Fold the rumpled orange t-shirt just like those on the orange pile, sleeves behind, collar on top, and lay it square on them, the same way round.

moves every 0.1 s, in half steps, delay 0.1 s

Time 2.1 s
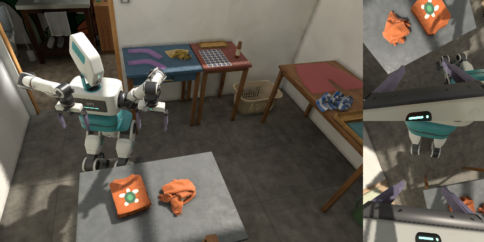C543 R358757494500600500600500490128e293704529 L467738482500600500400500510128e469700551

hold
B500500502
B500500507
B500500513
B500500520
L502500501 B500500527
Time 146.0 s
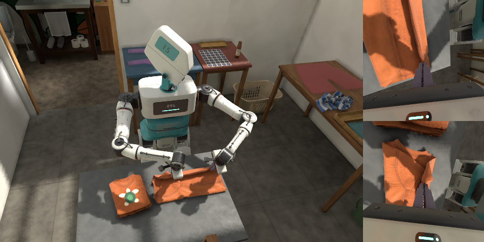C543 R498802452492594532476467591003e432741451 L557808471490592538477461589002e603740509

R503518486516500504500 L503510490514500503500
R503520486516500504500 L503510490514500503500
R504520487516500504500 L502512492514500503500
R504522488513500504500 L502514492514500503500
R503524490513500504500 L501514494515500505500e468506470
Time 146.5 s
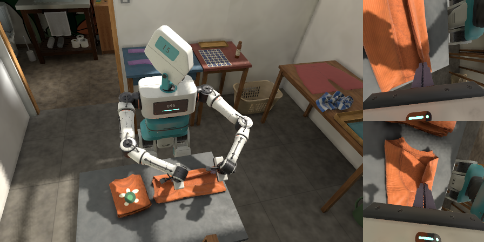C543 R499807448488587547478451585003e442745453 L558811468487585551479447582002e596743502

R503522490513500504500 L503512495513502504500e471502477
R503512495510500503500 L503506495506500501500e483502485
L500502500503500499500
R498500499
hold
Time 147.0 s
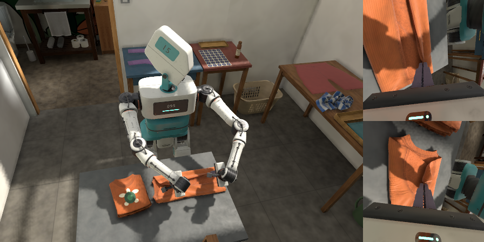C543 R500811446486582556479443579003e452747456 L558813467485579559480439577002e591744497

hold
hold
R500498500500500500517 L500498500500500500514
R500496500 Le499490497
L500498500
hold
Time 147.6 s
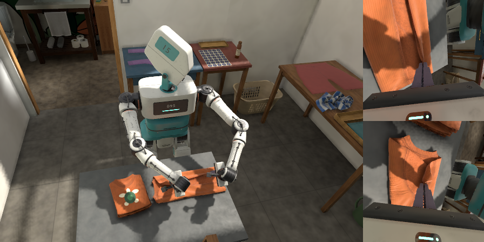C543 R500810446486582555479443579012e451746456 L558813467485579559480439577002e591743497

hold
hold
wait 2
R503500490494500499500 L502496492496500500500
R504498479488500496500 L504490484490500497500
R503496477485500495500 L504486482488500496500
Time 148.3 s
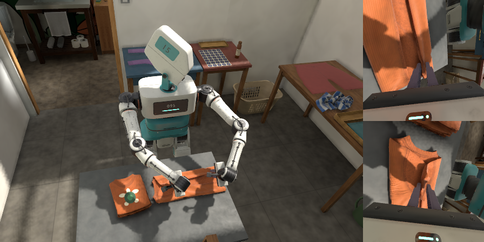C543 R500810445486583554479444580020e451746456 L558813467485580558480440577016e591743497

R503496477484500496500 L504486482487500498500
R504496475486500497500 L505488485487500498500
R505496476487500496503 L505486485488500496503
R505496476485500495500 L504484484487500496500
R504494475484500496500e483484494 L505484485482500496505
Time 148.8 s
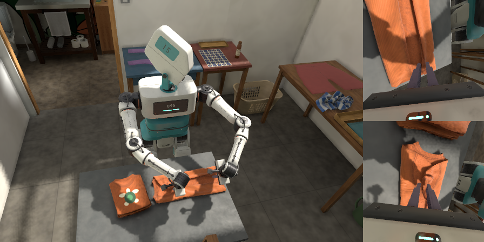C543 R501809439489590542477457587020e447743454 L560809462488587549479450584016e593739499

R504492475484500496500e483482494 L507482486479500496500
R503490477484500496500e483486494 L507478486479500496506
R502490474482500496500e481486493 L507478486480500495500
R504490475482500496500 L507478486482500496500
R504488475485500495500 L508476488482500496500
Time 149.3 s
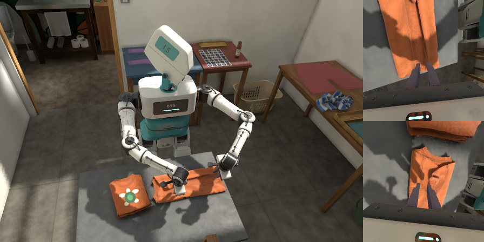C543 R502807432493596527476472593023e442739452 L561803458492595531477467592022e599734504

R504486475487500496500 L508476488482500496500
R503492486490500497500 L505484494488500496500
hold
hold
hold
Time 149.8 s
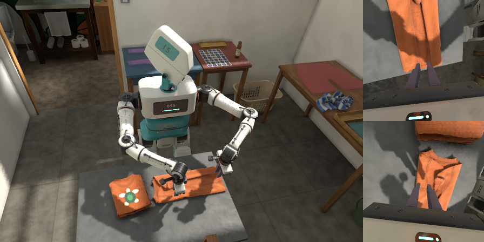C543 R503805427496599516475483595023e439737452 L563799456495598520476480595022e603731508

R507490526496500500477
R515480550492500498500
R519480556490500497500
R516486553490500497500
R513492549490500497500
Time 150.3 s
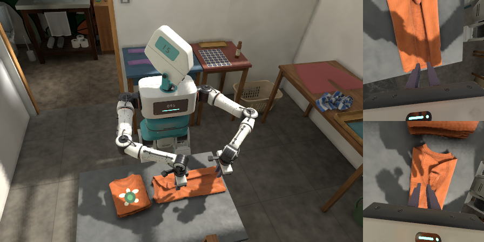C543 R505802436497599511475489596008e436736451 L563799456495598520476480595022e603731508

R512494544490500497500
R510496538490500497500e494492499
R507500535492500498500e494490499
R504510533
R502522532498500499500
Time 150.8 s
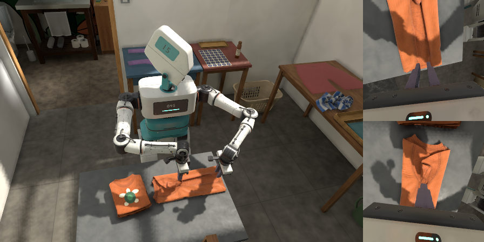C543 R508800447500600500475500597000e433735451 L563799456495598520476480595022e603731508

R501534530
R498540526
R499536520
R498528513
R499516502
